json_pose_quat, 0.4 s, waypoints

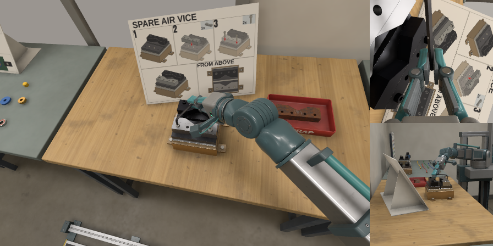R 735 -545 139, 74 -46 -49, 43 -25 87, 4. Base. Camera 610 -182 638, 23 -48 -84, -96 -24 -12
{"arm": {"position": [0.735, -0.545, 0.139], "rotation": [0.442, 0.752, 0.426, 0.241], "gripper": 0.004}, "base": [0.000, 0.000, 0.000]}

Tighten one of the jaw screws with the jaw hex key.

{"arm": {"position": [0.722, -0.537, 0.138], "rotation": [0.455, 0.785, 0.366, 0.209], "gripper": 0.000}}
